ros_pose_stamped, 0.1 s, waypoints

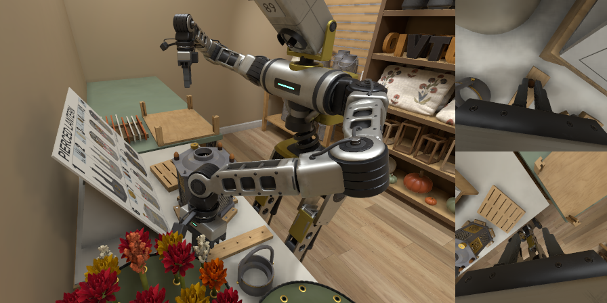R 307 -349 313, 0 0 -100, -48 -88 0, 45. L 514 202 34, 14 5 -99, 30 -95 0, 14. Base. Camera 654 588 546, -43 -76 -48, -87 49 0
right_pose: {position: {x: 0.3072, y: -0.3493, z: 0.3135}, orientation: {x: -0.969, y: 0.248, z: 0.000, w: 0.003}}
right_gripper: {position: 0.0452}
left_pose: {position: {x: 0.5141, y: 0.2016, z: 0.0342}, orientation: {x: -0.985, y: -0.153, z: -0.075, w: 0.013}}
left_gripper: {position: 0.0139}
base: {forward: 0.0000, left: 0.0000, turn_left: 0.000}

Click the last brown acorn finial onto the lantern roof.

right_pose: {position: {x: 0.3075, y: -0.3493, z: 0.3130}, orientation: {x: -0.969, y: 0.246, z: -0.002, w: 0.001}}
left_pose: {position: {x: 0.5143, y: 0.2015, z: 0.1106}, orientation: {x: -0.985, y: -0.153, z: -0.073, w: 0.013}}
left_gripper: {position: 0.0000}
base: {forward: -0.0007, left: 0.0000, turn_left: 0.000}
